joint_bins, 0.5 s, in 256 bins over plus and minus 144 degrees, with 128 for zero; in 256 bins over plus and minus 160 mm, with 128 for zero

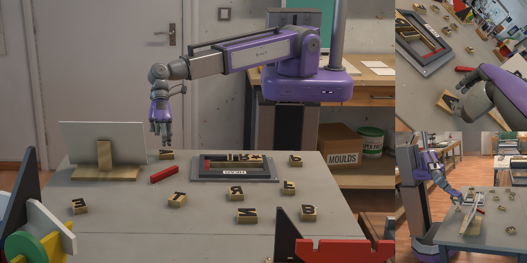R joints 59 83 114 38 -72 -78, 467 -470 65, 3 0 -100, 98 18 3, 27, tips 15 27 121, 24 69 123, 6 69 122, -8 31 78, -18 32 71. Torso joints 710. Base. Camera 2043 -265 673, -94 -6 -34, -6 100 0

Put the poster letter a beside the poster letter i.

128 125 132 128 130 127 145 128 120 128 128 136 128 128 136 128 128 128 128 128 128 128 128 128 128 128
